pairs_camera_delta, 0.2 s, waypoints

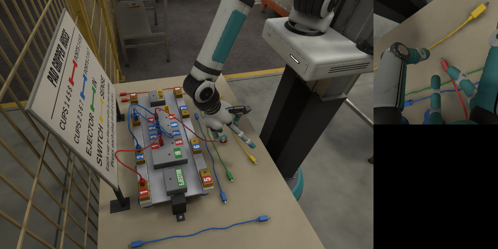R 147 17 808, 45 48 75, -82 56 14, 42, tips 0 -29 147, 113 -36 129, 17 23 147, -17 23 146, -112 -36 130. Base. Camera 668, 1 -69 -73

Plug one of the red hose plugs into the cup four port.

position x=+4 y=+10 z=+10 rotation rx=+0.4 ry=+0.5 rz=+0.2 index index_x=-1 index_y=+0 index_z=+0 middle middle_x=+0 middle_y=+0 middle_z=+0 ring ring_x=+0 ring_y=+0 ring_z=+0 little little_x=-2 little_y=+0 little_z=-2 | base forward=+0 left=+0 turn_left=+0.0
